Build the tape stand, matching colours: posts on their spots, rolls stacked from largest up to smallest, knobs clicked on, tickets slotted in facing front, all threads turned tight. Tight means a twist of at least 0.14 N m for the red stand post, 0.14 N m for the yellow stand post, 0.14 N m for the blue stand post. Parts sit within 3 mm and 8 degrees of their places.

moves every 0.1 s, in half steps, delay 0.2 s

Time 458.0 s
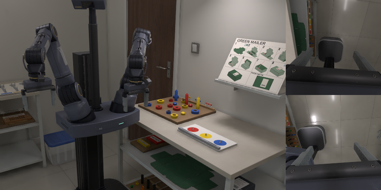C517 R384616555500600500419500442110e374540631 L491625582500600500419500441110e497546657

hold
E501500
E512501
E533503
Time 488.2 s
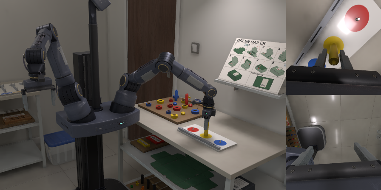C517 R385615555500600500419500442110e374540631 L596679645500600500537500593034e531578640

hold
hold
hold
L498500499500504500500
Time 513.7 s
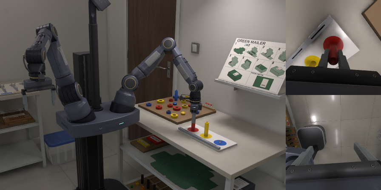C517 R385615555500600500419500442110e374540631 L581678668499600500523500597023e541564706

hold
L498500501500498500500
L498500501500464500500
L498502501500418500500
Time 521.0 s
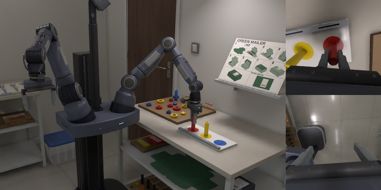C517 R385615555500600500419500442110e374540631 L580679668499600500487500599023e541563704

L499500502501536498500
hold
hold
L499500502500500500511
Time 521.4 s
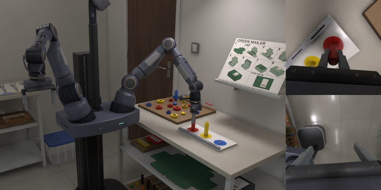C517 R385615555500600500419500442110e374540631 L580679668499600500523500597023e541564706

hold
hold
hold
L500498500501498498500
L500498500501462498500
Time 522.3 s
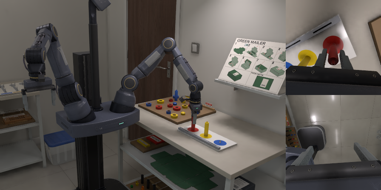C517 R385615555500600500419500442110e374540631 L581679668500600500487500599034e541563704

L499498502500382500500
L500498500501382498500
L499498502501382498500
L498498501500382500500
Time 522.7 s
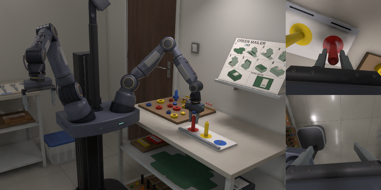C517 R385615555500600500419500442110e374540631 L581679668500600500417500556034e540562699

L498498501500380500500
L498498501500382500500
L498500501500384500500
L498500501500384500500
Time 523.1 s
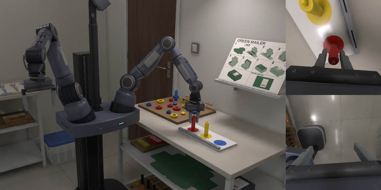C517 R385615555500600500419500442110e374540631 L581679668500600500403500476034e538560693

L499498502500384500500e494496477
L498498501500382500500
L498498501500382500500
L498498501500384500500
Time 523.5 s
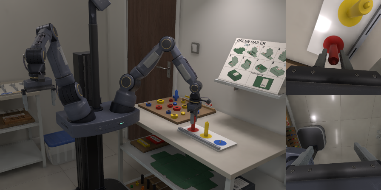C517 R385615555500600500419500442110e374540631 L581679668500600500453500412034e537559687

L498498501500382500500
L498500501501384498500
L498500501501382498500
L498498501500382500500
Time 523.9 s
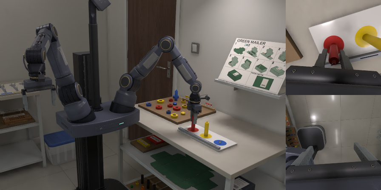C517 R385615555500600500419500442110e374540631 L581679668500600500534500406034e535558681

L499498502500384500500
L500498500500382500500
L498500499500384500500
L498498501500384500500
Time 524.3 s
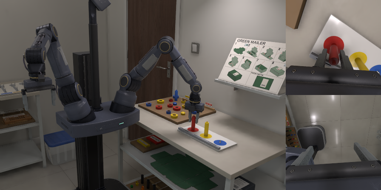C517 R385615555500600500419500442110e374540631 L581679668500600500593500463034e533558673

L498498501501380498500
L498498501501382498500
L498500499500382500500
L499500502500384500500
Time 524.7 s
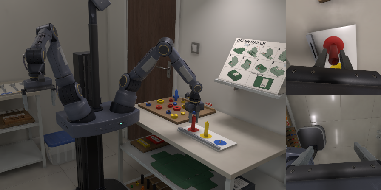C517 R385615555500600500419500442110e374540631 L581679668500600500590500544034e531560664

L500500500500386500500
L500498500500422500500
L499498502500466500500
hold
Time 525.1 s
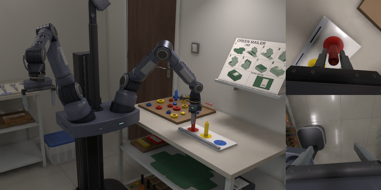C517 R385615555500600500419500442110e374540631 L581679668500600500530500595034e529563654

L498500501500500500485
hold
hold
L499498502
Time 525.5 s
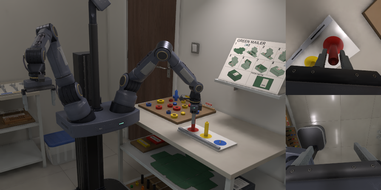C517 R385615555500600500419500442110e374540631 L581679668500600500523500597034e529564653

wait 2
L500498500500504500494
L499498502500538500500
L498498501500582500500
L498498501500608500500
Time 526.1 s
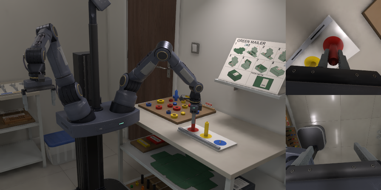C517 R385615555500600500419500442110e374540631 L581679668500600500524500597023e529564653

L498498501500616500500
L498498501500618500500
L498498499500620500500
L498498501499620502500
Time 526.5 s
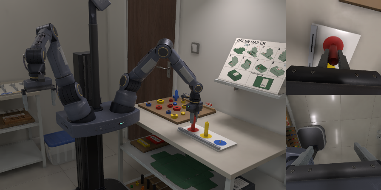C517 R385615555500600500419500442110e374540631 L581679668500600500579500561023e530561660

L496498501499618502500
L496498501499618502500
L496498501499618502500
L496498501499616502500
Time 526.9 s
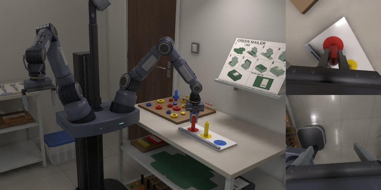C517 R385615555500600500419500442110e374540631 L581679668501600500598499481023e532559670

L496498501499616502500
L496498501499618502500
L495498503501618502500
L495498503501618502500
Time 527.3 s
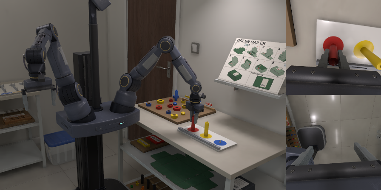C517 R385615555500600500419500442110e374540631 L581679668501600500552499415023e534558678

L495498503501618502500
L495500503501618502500
L494500505502616501500
L496500505502616501500
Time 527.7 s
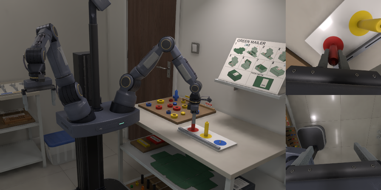C517 R385615555500600500419500442110e374540631 L581679668501600499470500405023e536558685

L496500505502618501500
L496500505502618501500
L496500505502620501500
L498500506502620501500
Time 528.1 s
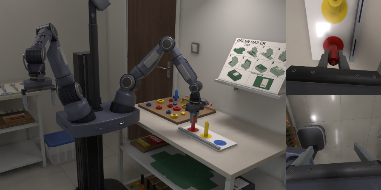C517 R385615555500600500419500442110e374540631 L581679668500600499410500457023e538559691

L499500504502618501500
L499500504502618501500
L499500504502618499500
L499500504501620498500
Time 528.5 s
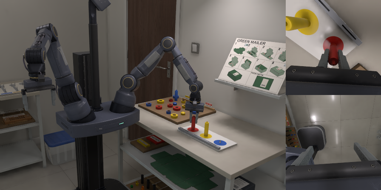C517 R385615555500600500419500442110e374540631 L581679668500600499408500538023e539561697

L501500504500618500500
L501500504500618500500
L499498502501616498500
L499498502501582498500
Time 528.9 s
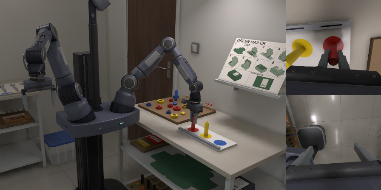C517 R385615555500600500419500442110e374540631 L581679668499600500467500594023e541563702

L499498502500536500500
hold
hold
L499498502501500498511
